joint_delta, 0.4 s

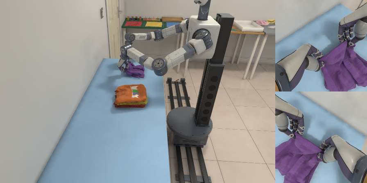R joints 61 23 -58 73 64 -77 37, 622 -72 60, -41 24 -88, 91 19 -37, 4, tips 16 40 123, 21 59 125, 4 58 125, -13 53 122, -28 55 109. L joints 60 21 -58 73 61 -78 40, 621 51 59, -40 -25 -88, -91 17 37, 4, tips 15 -39 123, 21 -58 125, 4 -58 125, -12 -52 122, -27 -55 109. Torso joints 654. Base. Camera 428 1546 816, 5 -83 -55, -100 -7 1

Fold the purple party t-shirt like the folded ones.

R509464498408513506453496t501512496i499490497m500497499r500499500l500500500 L510466499410511509455496t502488496i499509497m500503498r500500500l500500500 B500500500
